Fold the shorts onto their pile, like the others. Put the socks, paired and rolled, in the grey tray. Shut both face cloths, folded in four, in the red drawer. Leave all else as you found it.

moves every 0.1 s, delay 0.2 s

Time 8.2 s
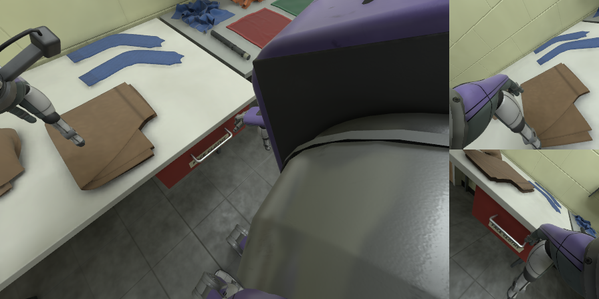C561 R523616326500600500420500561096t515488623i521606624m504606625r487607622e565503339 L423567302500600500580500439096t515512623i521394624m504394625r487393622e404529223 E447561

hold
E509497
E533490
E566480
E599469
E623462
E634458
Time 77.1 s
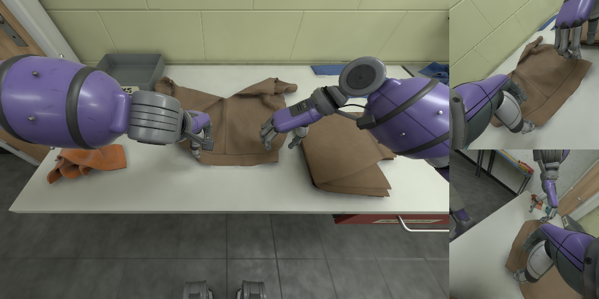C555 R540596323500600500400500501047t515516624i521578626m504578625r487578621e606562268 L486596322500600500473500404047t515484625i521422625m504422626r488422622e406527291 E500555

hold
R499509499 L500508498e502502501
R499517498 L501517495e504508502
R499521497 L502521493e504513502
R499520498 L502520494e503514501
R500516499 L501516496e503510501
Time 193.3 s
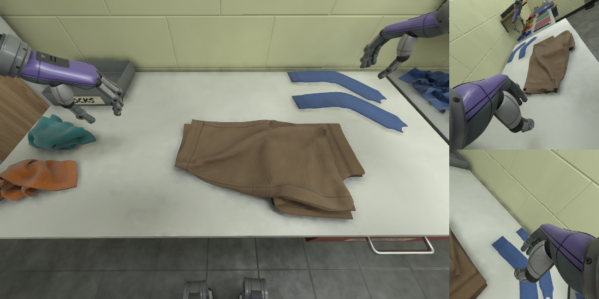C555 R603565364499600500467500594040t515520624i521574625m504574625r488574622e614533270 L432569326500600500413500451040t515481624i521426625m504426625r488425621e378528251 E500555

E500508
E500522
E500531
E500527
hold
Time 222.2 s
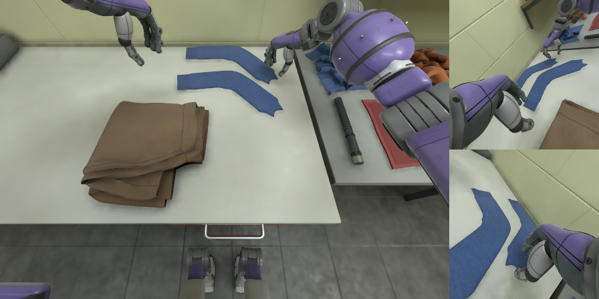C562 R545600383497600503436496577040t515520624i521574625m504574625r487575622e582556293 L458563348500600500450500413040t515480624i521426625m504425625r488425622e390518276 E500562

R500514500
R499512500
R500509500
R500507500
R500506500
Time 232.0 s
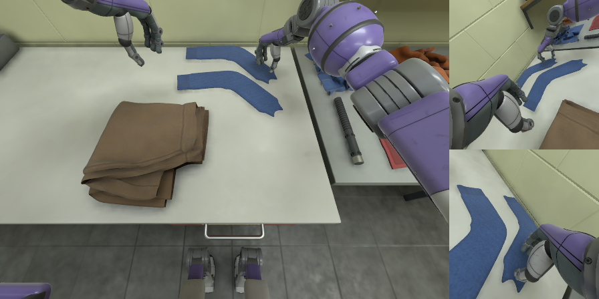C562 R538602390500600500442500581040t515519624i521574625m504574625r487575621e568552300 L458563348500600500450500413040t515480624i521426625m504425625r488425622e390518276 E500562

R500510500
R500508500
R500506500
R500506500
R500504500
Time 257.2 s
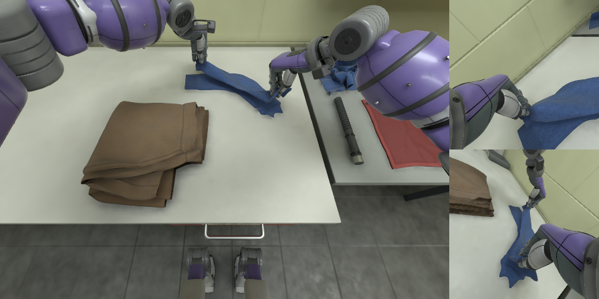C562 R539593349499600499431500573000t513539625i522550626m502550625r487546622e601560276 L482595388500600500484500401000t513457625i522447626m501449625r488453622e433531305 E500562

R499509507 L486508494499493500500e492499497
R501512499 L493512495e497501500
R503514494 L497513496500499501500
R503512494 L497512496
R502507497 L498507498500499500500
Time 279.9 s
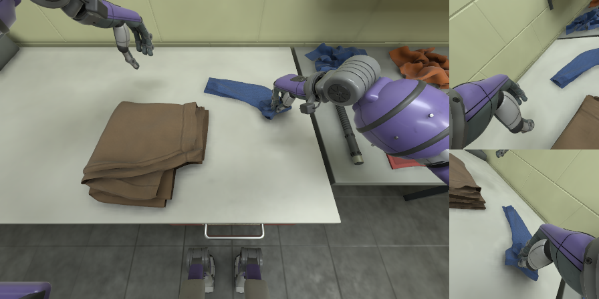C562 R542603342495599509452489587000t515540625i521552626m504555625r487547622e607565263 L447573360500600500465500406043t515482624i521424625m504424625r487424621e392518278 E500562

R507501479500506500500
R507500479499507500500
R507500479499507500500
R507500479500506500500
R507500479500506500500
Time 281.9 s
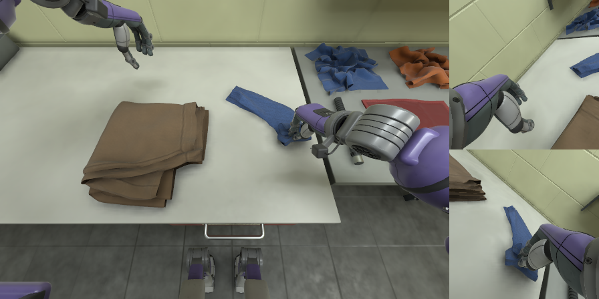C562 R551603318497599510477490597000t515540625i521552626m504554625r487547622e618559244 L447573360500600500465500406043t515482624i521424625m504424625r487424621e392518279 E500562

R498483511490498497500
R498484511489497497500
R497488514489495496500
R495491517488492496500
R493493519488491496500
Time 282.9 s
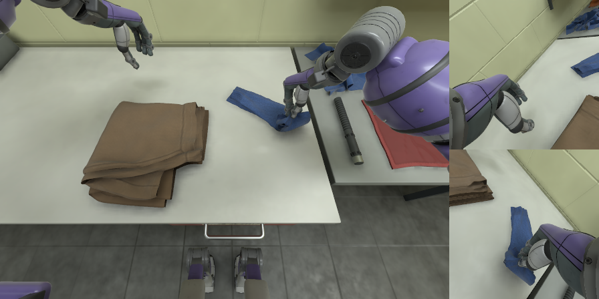C562 R547594331512596475460528587000t515540625i521552626m504554625r487547622e604561272 L447573360500600500465500406043t515482624i521424625m504424625r487424621e392518279 E500562

R490511514489491492500
R491514511489491492500
R491516509489492492500
R492515509490493492500
R495509506494495495500
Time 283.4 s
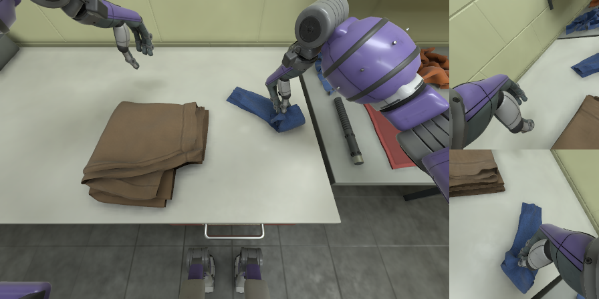C562 R543599338530586458450552570000t515540625i521552626m504553625r487547622e588560287 L447573360500600500465500406043t515482624i521424625m504424625r487424621e392518278 E500562

hold
hold
hold
hold
hold
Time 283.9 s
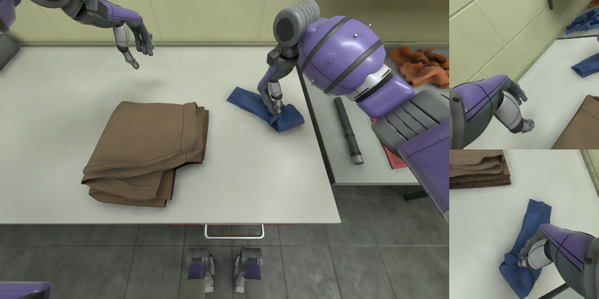C562 R541603340539579452449562560000t515540625i521552626m504553625r487547622e580559292 L447573360500600500465500406043t515482624i521424625m504424625r487424621e391518279 E500562

hold
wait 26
R499501501503500502500
R497500502506500504500t505534482i498479490m501493496r500504501
R497500502506499506500t502510494i499500499m500506499r499515502
R497500502506499506500t500485499i500516500m500514500r499523501
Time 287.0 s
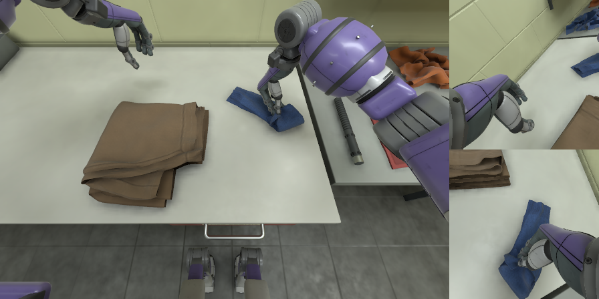C562 R540603340537581455448559562000t515540625i521552626m504553625r487547622e581559292 L447573360500600500465500406043t515482624i521424625m504424625r487424621e392518278 E500562

R497500502506499506500t501478500i500520500m500519501r500522499
R497500503507499506500t500473501i500521499m500518501r501514499
R497500503507500506500t500487501i500511499m500509501r501507499e511502493
R498500502506500505500t500497500i500503499m500502500
R497500502506499505500
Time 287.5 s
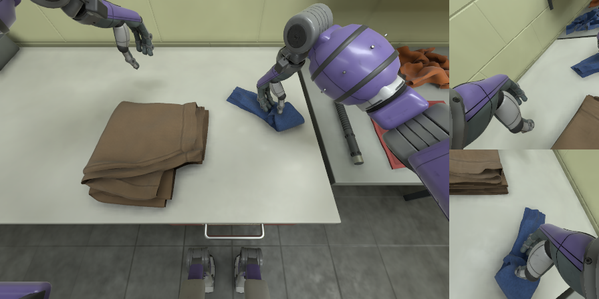C562 R538603342529590466442545568040t515519624i521574626m504575625r487573622e586562288 L447573360500600500465500406043t515482624i521424625m504424625r487424621e392518278 E500562

R497500503507499506500i500499500
R497501502507500506500
R498501502506500506500
R497501502506499506500
R497500502506499505500
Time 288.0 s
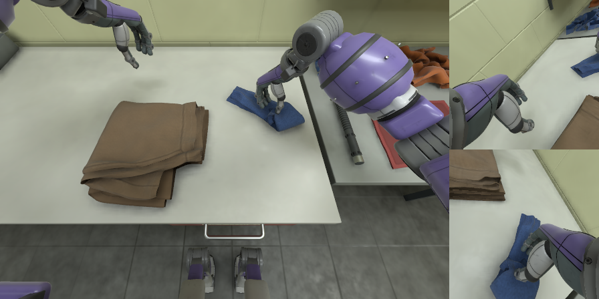C562 R536603344519595477437530572041t515519624i521575625m504575625r487575622e590563284 L447572359500600500465500406043t515482624i521424625m504424625r487424621e391518278 E500562

R499500502504500503500
hold
hold
hold
R500490499503500503500t500497500i500503500m500503500r500503500
R501480498507500506500t500495500i500505500m500505500r500506500
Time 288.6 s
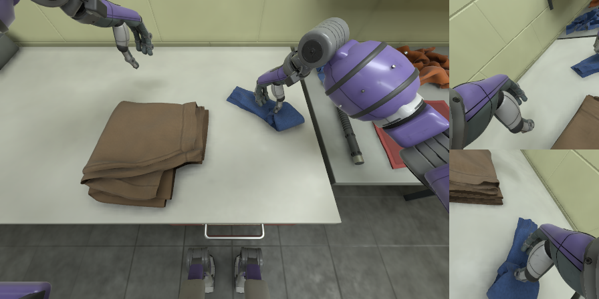C562 R535603345514598484435521573041t515519624i521575625m504575625r487575622e593565280 L447572359500600500465500406043t515482624i521424625m504424625r487424621e391518278 E500562

R502476498508500507500r500505500
R503477498507500507500t500498500i500502500m500502500r500502500
R509483492506502506500t500494500i500506500m500506500r500505500
R515490485506504505500t500493500i500507500m500507500r500507500
R519492482506504505500
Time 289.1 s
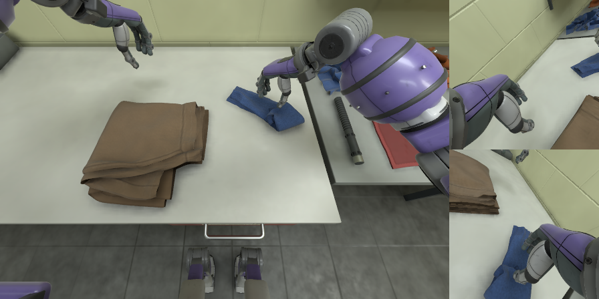C562 R536594345504600495434507575050t515515624i521579625m504579625r487580622e598563277 L447572359500600500465500406043t515482624i521424625m504424625r487424621e391518278 E500562

R520492482505504505500
R519493482505505504500
R517494483505505504500
R511496489
R504498496
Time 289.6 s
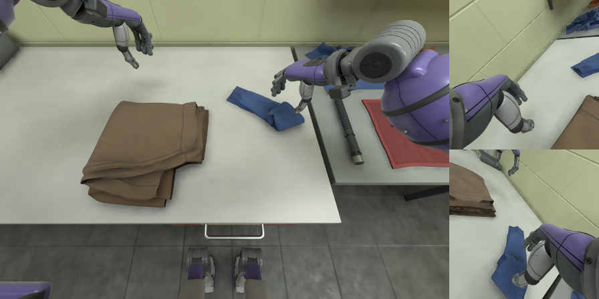C562 R545589336496600506440493580063t515508624i521586625m504586625r487587622e611561261 L447572359500600500465500406043t515482624i521424625m504424625r487424621e391518278 E500562

hold
hold
R502506498503503502500t500504500i500497500m500497500r500498500
R505512495505506503500t500507500i500492500m500492500r500492500
R506514494506507504500i500495500m500493500r500490500
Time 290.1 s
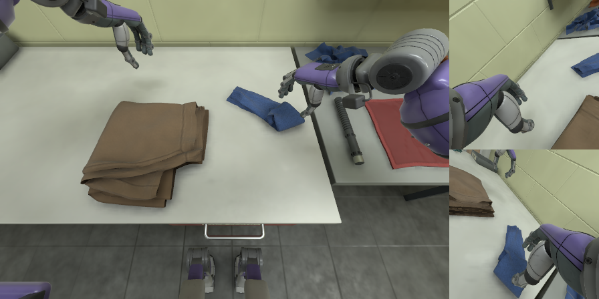C562 R547588333494599508442489581063t515508624i521586625m504586625r487587622e614558256 L447572359500600500465500406043t515482624i521424625m504424625r487424621e392518278 E500562

R505514494507507504500t500505500i500495500m500495500r500495500
R505514494507507504500t500504500i500496500m500496500r500496500
R504514495506506504500t500502500i500498500m500499500
R503515497504504503500t501514498i500492499m500495499
R501515499503501501500t500501500i500499500m500499500
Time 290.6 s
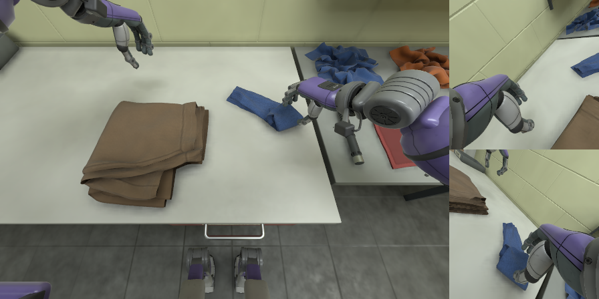C562 R550595331489597521454476585047t515516624i521578625m504578625r487578622e617559245 L447572359500600500465500406043t515482624i521424625m504424625r487424621e391518278 E500562

R500516501502500500500t501511498i500492499m500495499
R499516501501500501500t499494501i500502501m500501501
R499516501501500501500i500502500m500501500
R500515500t499493501
R500509500501500500500i500502500m500501500
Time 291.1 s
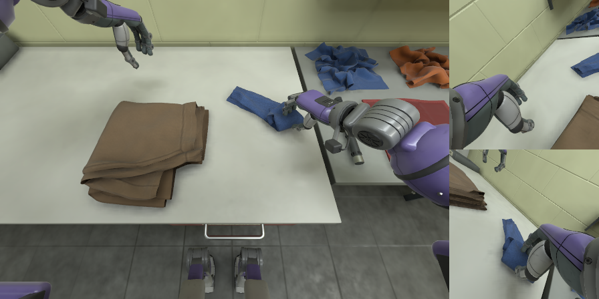C562 R550603331486595526457470585033t516525623i521571625m504574625r487576622e616563241 L447572359500600500465500406043t515482624i521424625m504424625r487424621e391518278 E500562

hold
hold
R499501501t500502500i500499500m500499500r500498500
R499501502t500505500i500495500m500495500r500494500
R499501502499500500500i500495500
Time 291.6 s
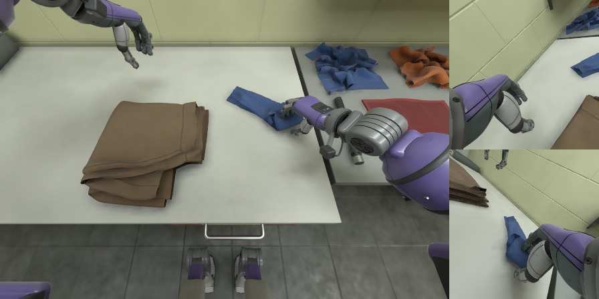C562 R550607331486595528457469585043t515518624i521576625m504576625r487576622e615565239 L447572359500600500465500406043t515482624i521424625m504424625r487424621e391518278 E500562

R499501502t500505500i500495500m500495500r500494500
Rt500504500i500495500m500495500r500494500
R499500502t500504500i500495500m500495500r500494500
R499500502499500499500t500504500i500495500m500495500r500494500
R499501502t500504500i500494500m500495500r500494500
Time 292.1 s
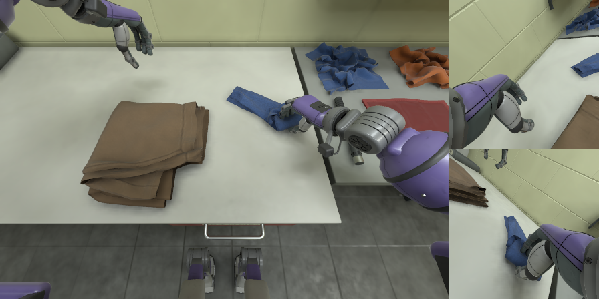C562 R550607332486595527457470585031t515524624i521570625m504570625r487568622e615566240 L447572359500600500465500406043t515482624i521424625m504424625r487424621e391518278 E500562

Rt500505500i500494500m500495500r500494500
R499501501t500505500i500494500m500495500r500494500
R499501502t500505500i500493500m500494500r500494499
R499501502499500500500t500506500i500493500m500494500r500494499
R500501502t500506499i500492499m500494499r500494499
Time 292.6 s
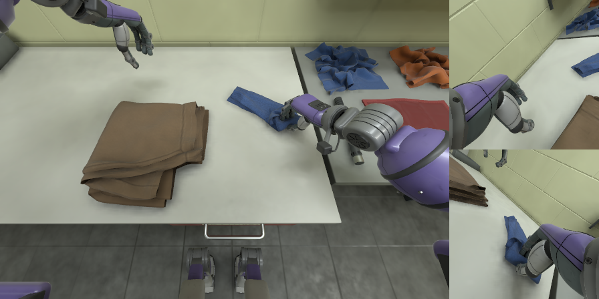C562 R549607333487596526457471585019t515529625i521563626m504563626r487559622e614566242 L447572359500600500465500406043t515482624i521424625m504424625r487424621e391518278 E500562

R500502501499500499500t500507499i500491499m500493499r500495500
R499502501t500507499i500491498m500493499r500495500
R499502501t500502499i500496498r500495500
R500503501499500500500m501493499r500495500
R500502501498500500500t500503499m501493499
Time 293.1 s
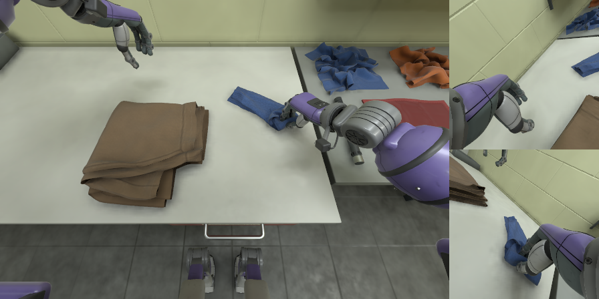C562 R549607334487596525457472586010t515532625i521556627m503556626r487552622e614567243 L447572359500600500465500406043t515482624i521424625m504424625r487424621e392518279 E500562

R498495503495499498500t500505499m500498499r501498499
R496487505491498495500t502520494i499490496m500495496
R496482507490497494500t504534486i498482492m501491494
R495482507490496495500t505542479i498476489m501488493e495491528
R497487504
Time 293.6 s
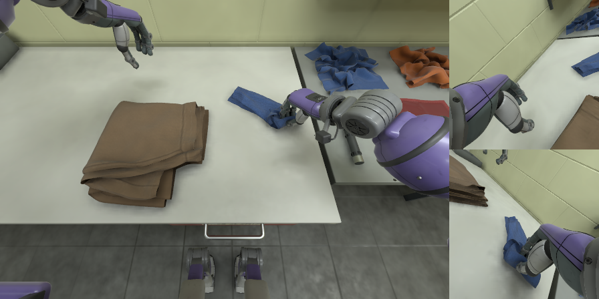C562 R548604335490598518455479587007t515532625i521555625m504553626r488548622e613566248 L447572359500600500465500406043t515482624i521424625m504424625r487424621e391518278 E500562

R499495502498499499500
Rt506541478i499476488m502486493r500498500
R500500500
Ri498475488
Rt505542478
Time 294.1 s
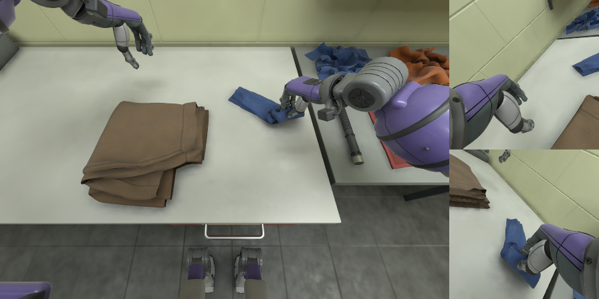C562 R547600336495599509451490586004t515534625i521554626m502552625r487549623e611564256 L447572360500600500465500406043t515482624i521424625m504424625r487424621e391518278 E500562

R499499501499499499500m503486493
R497496504495496497500
R495493506492492494500t506543477i498475487m503486493
R494492507491490493500
R493492507491491494500
R493492507491491494500m498485492
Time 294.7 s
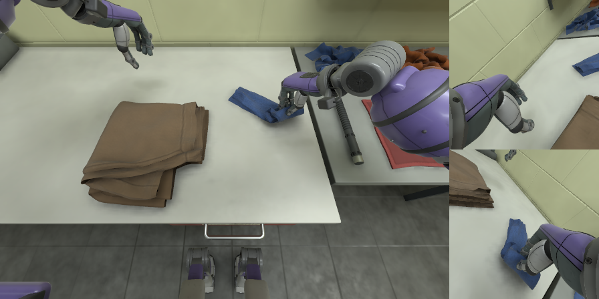C562 R546598338500600501444499583004t516533625i521553626m505552626r487548622e609563261 L447572360500600500465500406043t515482624i521424625m504424625r487424621e391518278 E500562

R493493507491491493500t504544477
R491497508492491492500
R489500508493490492500
R489502508493490492500
R489502509493491492500
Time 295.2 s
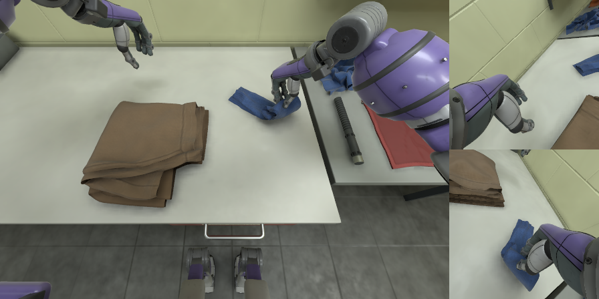C562 R542595341514598486432520570004t516534625i520553626m504552626r487548622e600561276 L447572360500600500465500406043t515482624i521424625m504424625r487424621e391518278 E500562

R489502509493491492500
R489503508493491491500
R490505506493492490500
R490508506493494490500
R489509506494494490500
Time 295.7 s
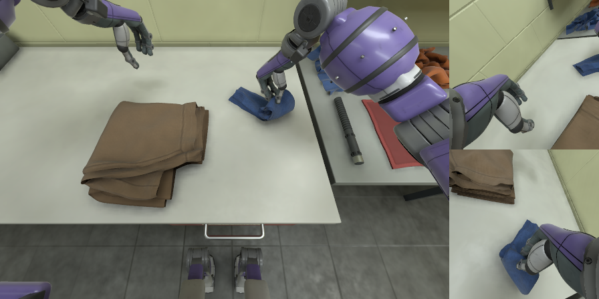C562 R537596345532592477425539554003t516534625i520552626m504552626r487548622e588558289 L447572360500600500465500406043t515482624i521424625m504424625r487424621e392518278 E500562

R489510506494494489500
R490510506494494489500
R491508505495495491500
R495504503497497495500
hold
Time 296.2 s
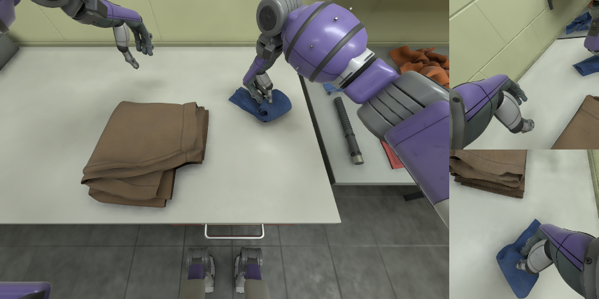C562 R532601348551581471430559539003t516534625i520552626m504552626r487548622e573555298 L447572360500600500465500406043t515482624i521424625m504424625r487424621e392518278 E500562

hold
hold
R498500501502500503500t504542479i498476488m501486493
R497500502504500507500t502530487i499486494m501495496r499506500
R497500502504500508500t499504498i500508500m499512500r499517501
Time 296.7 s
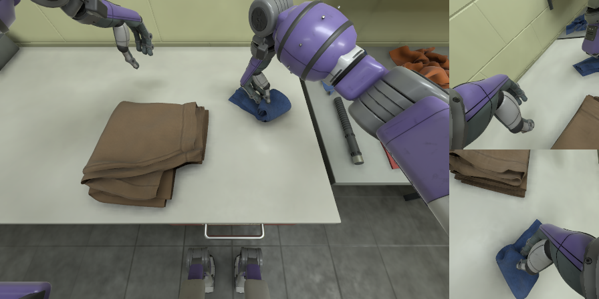C562 R532601349554579471430561537003t516534625i520552626m504552626r487548622e569554299 L447572360500600500465500406043t515482624i521424625m504424625r487424621e391518278 E500562

R497500502504501507500t498484500i500521500m498521499r500526500
R496499503504501507500t499479500i501520500m499518499r500519500
R495500502504500508500t499479500i501520498m500516499r501509499
R496500502504500508500t500492499i500508499m500507500r501506499
R497500502504501508500t500499500i500502500
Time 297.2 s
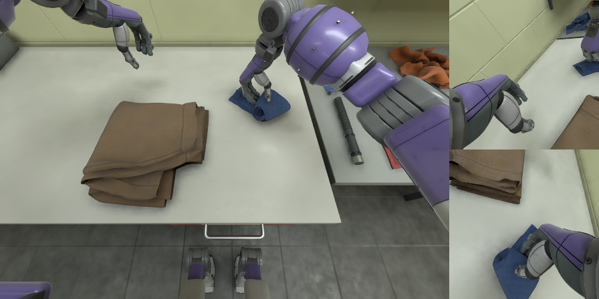C562 R529601350542588477423548542037t515520625i521572626m504572625r487572623e573556297 L447572360500600500465500406043t515482624i521424625m504424625r487424621e392518278 E500562

R497500502504501508500t500502500
R496500502504500507500
R496500502505500508500
R496501502504500508500
R497501502504501507500
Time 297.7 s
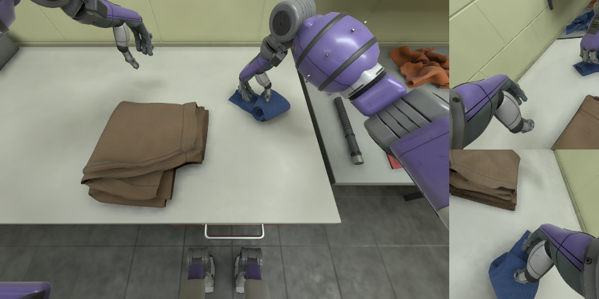C562 R526601351529594484417533546046t515516624i521577626m504577625r488577622e578559293 L447572360500600500465500406043t515482624i521424625m504424625r487424621e391518278 E500562

R497500502504501507500
hold
hold
hold
R500489500502501504500t500497500i500503500m500503500r500503500
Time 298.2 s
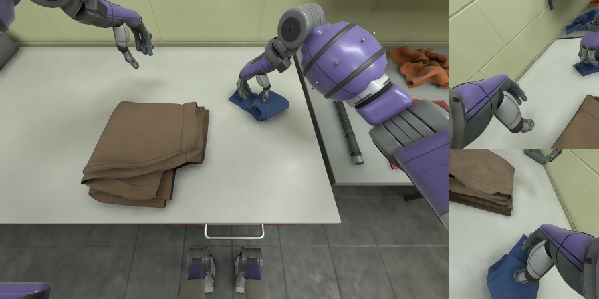C562 R525602353518598489415521548045t515517624i521577626m504577625r488577622e581562290 L447572360500600500465500406043t515482624i521424625m504424625r487424621e391518278 E500562

R500478500505502508500
R501474500506503509500r500503500e515496493
R503476499505504509500t500498500i500502500m500502500r500502500
R511482493505505508500t500496500i500504500m500504500r500505500
R521490487505506507500t500496500i500504500
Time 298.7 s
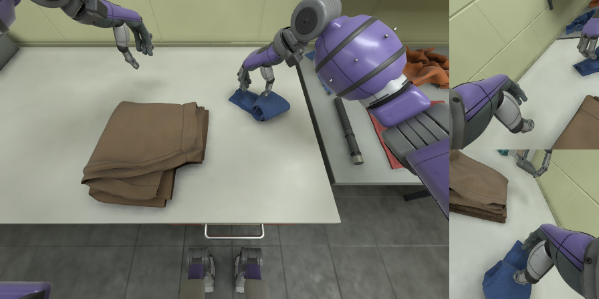C562 R524593353507600496415508552051t515514624i521579626m504580625r488580622e585562288 L447573360500600500465500406043t515482624i521424625m504424625r487424621e391518279 E500562

R527492484505506507500
R528493484504506507500
R527493484504506507500
R524493485504506507500
R515496491503504504500
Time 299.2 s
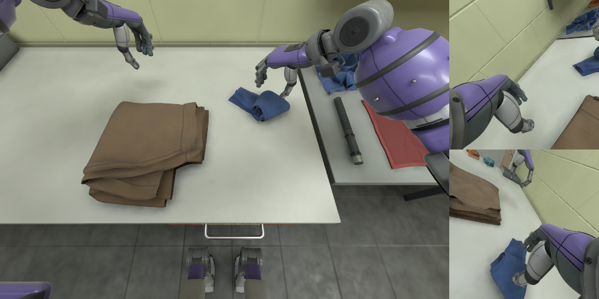C562 R536588346494600505421492561059t515510624i521583626m504584625r488584622e599563276 L447573360500600500465500406043t515482624i521424625m504424625r487424621e391518279 E500562

R506499497
hold
hold
hold
hold
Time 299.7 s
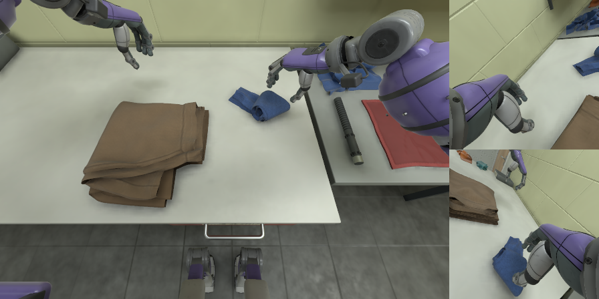C562 R541586343490599509425486565059t515510624i521584626m504584625r488584622e606563267 L447573360500600500465500406043t515482624i521424625m504424625r487424621e392518278 E500562

hold
R501506498504504504500t500504500i500496500m500496500r500496500
R501512497507509507500t501509500m500498500
R502514495509511508500t500503500i500499500m500498500r500498500
R502514495510511509500t500506500i500496500m500498500r500499500
R501515496510511509500t500498500i500499500m500499500
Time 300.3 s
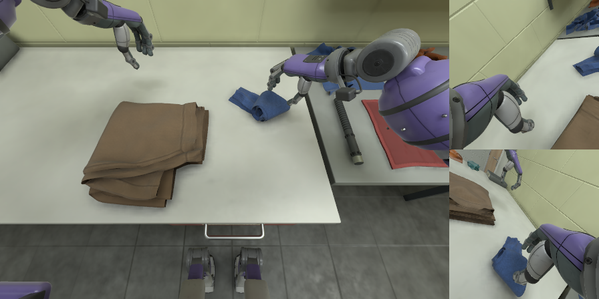C562 R541589343484597517432477569051t515515624i521580626m504581625r488581622e608565262 L447573360500600500465500406043t515482624i521424625m504424625r487424621e391518279 E500562

R501515496509510508500t500498500m500499500
R500516497506507506500
R500516499504503503500
R500517501503502502500
R499518501
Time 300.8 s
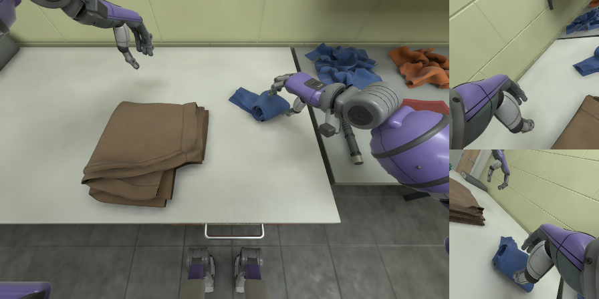C562 R541597341475591534448458574050t515514624i521579626m504580625r488581622e609571248 L447573360500600500465500406043t515482624i521424625m504424625r487424621e391518279 E500562

R499518500502501501500
R500516500503501501500
R500510500502501501500
hold
hold
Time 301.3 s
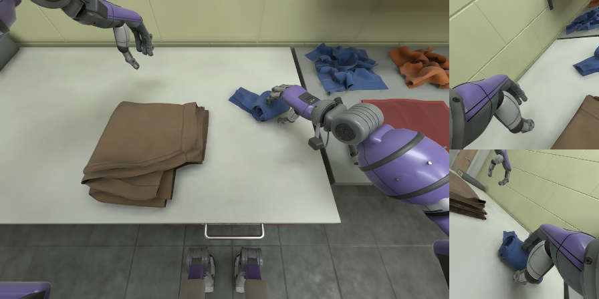C562 R541606342474588539451453573051t515514624i521579626m504580625r488581622e607576244 L447573360500600500465500406043t515482624i521424625m504424625r487424621e391518279 E500562

hold
R500501501t500503500i500496500m500496500r500497500
R499501501499500500500t500505500i500495500m500495500r500495500
R499501502i500494500m500495500r500495500
R499500502t500504500i500494500m500495500r500495500
R499500501500500499500t500504500i500494500m500495500r500495500
R499500501499500499500t500504500i500494500m500495500r500495500
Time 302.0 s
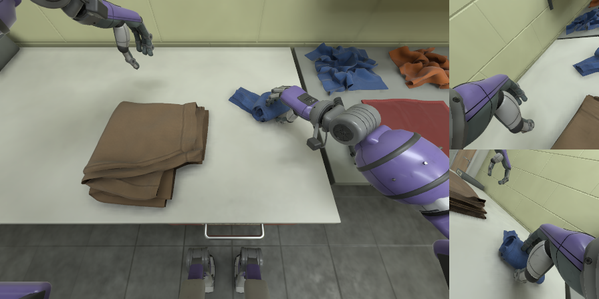C562 R541606342474589538451454574042t515518624i521575626m504576625r488577622e606577244 L447573360500600500465500406043t515482624i521424625m504424625r487424621e392518279 E500562

R499500502t500504500i500493500m500495500r500495500
R499501502t500504500i500493500m500495500r500495500
R499501501t500504500i500493500m500495500r500495500
R499501501499500499500t500504500i500493499m500495500r500495500
R499501501t500505500i500492499m500495500r500495500
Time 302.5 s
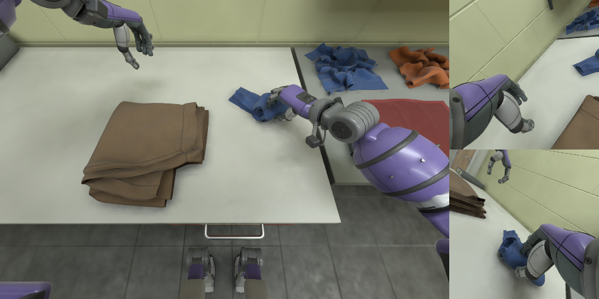C562 R540606343475589538451455574029t515523624i521566626m504568625r488569622e605577245 L447573360500600500465500406043t515482624i521424625m504424625r487424621e392518279 E500562

R499501501t500505500i500493500m500495500r500495500
R499501502499500500500t500505500i500494500m500495500r500495500
Rt500506500i500493500m500495500r500495500
R499501502499500499500t500506500i500492499m500494500r500495500
Rt500507499i500491498m500494499r500495500
